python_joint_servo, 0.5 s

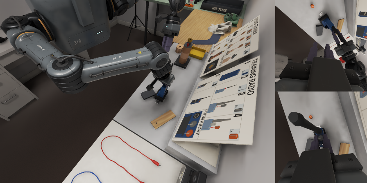R joints 88 1 -89 72 -63 10 67, 504 168 151, -4 49 -87, 100 9 0, 15. L joints 141 73 -124 129 -66 25 -149, 403 262 274, 17 -40 -90, 83 -43 35, 24. Torso joints 502. Base. Camera 717 -269 673, -43 43 -80, 71 71 0
right.servo_j([1.535, 0.025, -1.552, 1.255, -1.108, 0.167, 1.171])
right.gripper.move(0.015)
left.servo_j([2.466, 1.282, -2.170, 2.256, -1.156, 0.431, -2.599])
left.gripper.move(0.024)
torso.move(0.502)
base.move(0.000, 0.000, 0.000)

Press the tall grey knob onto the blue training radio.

right.servo_j([1.549, 0.029, -1.536, 1.267, -1.123, 0.164, 1.195])
right.gripper.move(0.000)
